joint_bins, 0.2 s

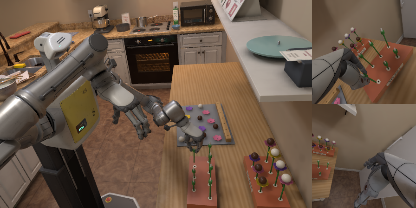R joints 111 76 -65 120 -88 103 -95, 464 -200 1348, 0 0 -100, 95 -32 0, 104, tips 9 -10 133, 25 112 135, 7 113 135, -11 113 131. L joints 31 32 -41 121 20 -90 48, 600 127 959, 0 0 -100, -98 20 0, 4, tips 16 -34 134, 17 -60 136, 7 -49 68, -11 -47 60. Torso joints 800. Base. Camera 754 -713 1776, -31 79 -53, 95 30 -11

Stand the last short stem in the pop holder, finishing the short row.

128 128 128 128 128 128 128 255 128 128 128 128 128 128 128 128 128 128 128 128 128 126 126 127 126 128 128 0 127 133 129 127 123 129 128 128 128 128 128 128 128 128 128 128
